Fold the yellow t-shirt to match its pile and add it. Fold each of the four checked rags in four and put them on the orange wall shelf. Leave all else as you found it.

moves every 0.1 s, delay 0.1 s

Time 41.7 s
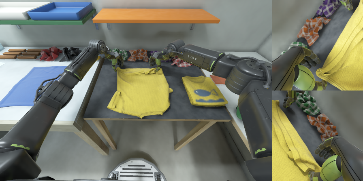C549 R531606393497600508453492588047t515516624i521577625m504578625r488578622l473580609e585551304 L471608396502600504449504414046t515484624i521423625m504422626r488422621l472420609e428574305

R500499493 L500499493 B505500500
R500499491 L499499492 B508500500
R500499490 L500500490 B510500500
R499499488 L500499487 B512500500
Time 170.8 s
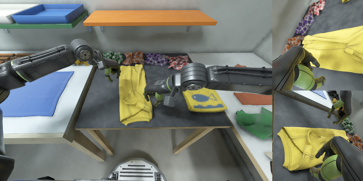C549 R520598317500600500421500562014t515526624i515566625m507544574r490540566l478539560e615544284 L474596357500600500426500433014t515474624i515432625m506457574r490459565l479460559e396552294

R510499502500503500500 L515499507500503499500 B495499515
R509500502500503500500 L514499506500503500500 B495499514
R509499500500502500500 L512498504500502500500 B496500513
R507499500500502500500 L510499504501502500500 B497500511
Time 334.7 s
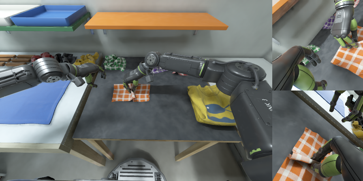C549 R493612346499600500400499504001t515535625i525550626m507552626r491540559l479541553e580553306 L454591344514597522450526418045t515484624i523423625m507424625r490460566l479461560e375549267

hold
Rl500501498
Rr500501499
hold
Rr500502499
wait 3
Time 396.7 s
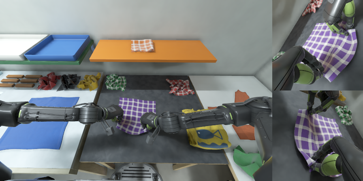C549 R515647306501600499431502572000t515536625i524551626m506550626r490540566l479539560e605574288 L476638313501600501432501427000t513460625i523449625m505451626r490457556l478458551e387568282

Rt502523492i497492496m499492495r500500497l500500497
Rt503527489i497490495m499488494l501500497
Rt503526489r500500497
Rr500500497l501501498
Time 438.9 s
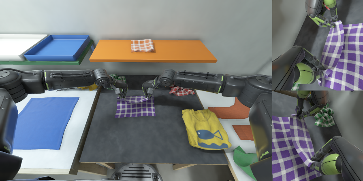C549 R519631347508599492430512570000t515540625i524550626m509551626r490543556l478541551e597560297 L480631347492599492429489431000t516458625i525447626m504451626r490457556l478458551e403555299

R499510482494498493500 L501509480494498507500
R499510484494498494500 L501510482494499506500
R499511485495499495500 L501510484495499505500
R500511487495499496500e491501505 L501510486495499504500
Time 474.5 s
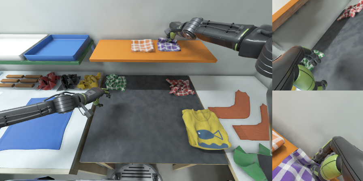C549 R550566415493585552487448584010t516532624i524556626m506557625r490542560l478540555e589529299 L456623336517595526449531420046t515483624i524423625m506423625r490460566l478461560e374564262

R500480487502504501500i499510500m501510501r500500502l500500502
R500476479502504500500t500499500i499503500m501504500r500500502l501500502
R499477475501504500500r500500502
R500485482m500499500r500500502l500500502
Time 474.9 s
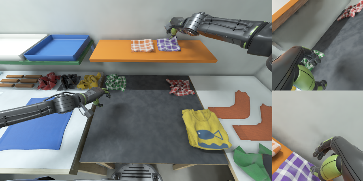C549 R550558409495584555491445583023t515528624i524566626m507566625r490541563l478539557e595525294 L456623336517595526449531420046t515483624i524423625m506423625r490460566l478461560e374564262

Rr500500502l500500502
hold
R500500500r500499501
Rr500499501
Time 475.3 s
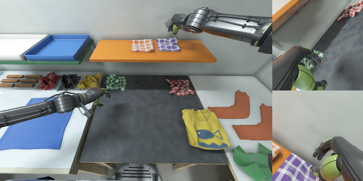C549 R550556406496584554493445583022t515528624i524565626m506565625r490541565l478539559e595524294 L456623336517595526449531420046t515483624i524423625m506423625r490460566l478461560e374564262

hold
hold
hold
hold
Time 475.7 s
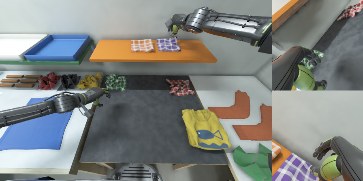C549 R550556406495584554493445583022t515528624i524565626m506565625r490540566l478539560e595524294 L456623336517595526449531420046t515483624i524423625m506423625r490460566l478461560e374564262

hold
R502501497499501500500t500505500i500494500m500495500
R504503496499502500500
R507505496498503500500t500505500i500494500m500495500
R508507497497504500500t500505500i500495500m500495500
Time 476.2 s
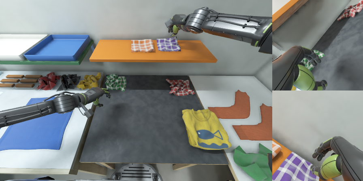C549 R552557405497585553495447585012t515533625i524560626m506560625r490540566l478539560e596524294 L456623336517595526449531420046t515483624i524423625m506423625r490460566l478461560e374564262

R508508498497504500500t500505500m500495500
R508509499497504500500t500503499i500497499m500498499
R508509500497503500500t500509497i499494498m500496498r500500498l501500498e496500502
R508509502498502500500t499501500i500499500m500499500r500500501l501500500
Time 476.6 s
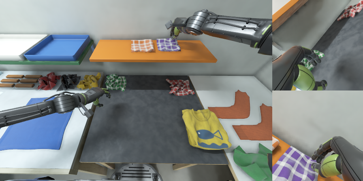C549 R555561405500587550499450587003t516538624i524556625m506556625r490540566l478539560e595525294 L456623336517595526449531420046t515483624i524423625m506423625r490460566l478461560e374564262

R508507503498502500500m500500501r500500501
R508507504498502500500l500500501
R506505507i500501500
R505504509499500500500
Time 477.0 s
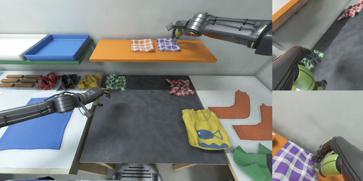C549 R558565408501588547502453588002t515538624i524555626m506556625r490540566l479539560e594526296 L456622336517595526449531420046t515483624i524423625m506423625r490460566l478461560e374564262

R505503510
R505503510499500500500
R505503510
R505503510499500500500
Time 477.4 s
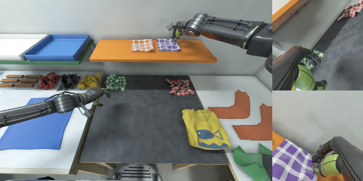C549 R560567413501589545501455589003t515538624i524555625m506556625r490540566l479539560e590529298 L456622336517595526449531420046t515483624i524423625m506423625r490460566l478461560e374564262

R505504510
R504505508499500500500
R504506505
R502504502
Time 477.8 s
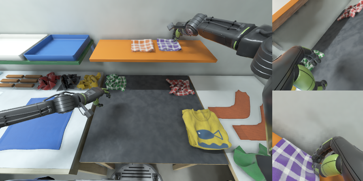C549 R561569417501590544501456590003t515538624i524555625m506556625r490540566l479539560e586532301 L456622336517595526449531420046t515483624i524423625m506423625r490460566l478461560e374564262

R501502500
hold
Rt501499500
hold
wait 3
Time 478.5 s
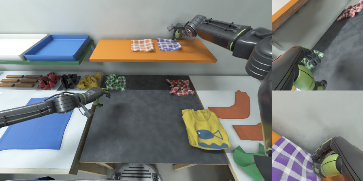C549 R562570418501590544501456590003t515538624i524555625m506556625r490540566l479539560e586533301 L456622336517595526449531420046t515483624i524423625m506423625r490460566l478461560e374564262

R500500499
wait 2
R501500498
Rt500499501
R501495498t500485501i500512500m500512500
R500487497501501500500t500475500i500515500m500519500
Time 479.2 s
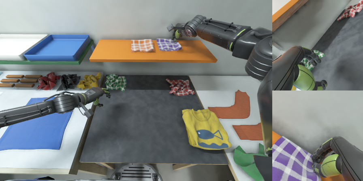C549 R562570418501590544501456590007t515536625i524558625m506558625r490540566l479539560e586533301 L456622336517595526449531420046t515483624i524423625m506423625r490460566l478461560e374564262

R500477492502500500500t500474499i500517500m500516500e504485494
R499469483502498500500t500487499
R497469474501497500500t500500499
R494476467500496500500t500506500i500501500
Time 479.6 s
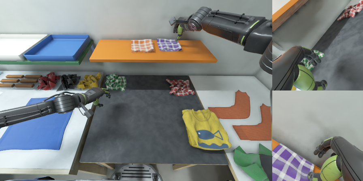C549 R561559412500589546499454589045t515514624i524574625m506574625r490540566l479539560e591525296 L456623336517595526449531420046t515483624i524423625m506423625r490460566l478461560e374564262

R493484464499496500500
R492490462499496500500e522487479
R490494460499496500500e521488478
R489495459499496500500e520491479
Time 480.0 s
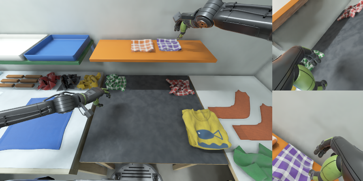C549 R557554396498589545494455589040t515519624i524574625m506574625r490540566l479539560e601519287 L456622336517595526449531420046t515483624i524423625m506423625r490460566l478461560e374564262

R488496459499495500500e518494481
R487497459498495500500e516496482
R486499459498495500500e515498483
R484501459498493500500e514499484
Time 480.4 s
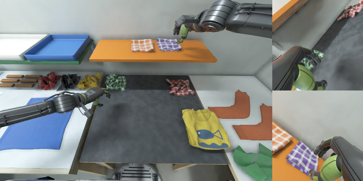C549 R551553379495590544488456589040t515519624i524574625m506574625r490540566l479539560e609517278 L456622336517595526449531420046t515483624i524423625m506423625r490460566l478461560e374564262

R483504459498492500500e513500485
R482506459498492500500e512501486
R481507461498492500500e510502489
R481508465498492500500e506502493
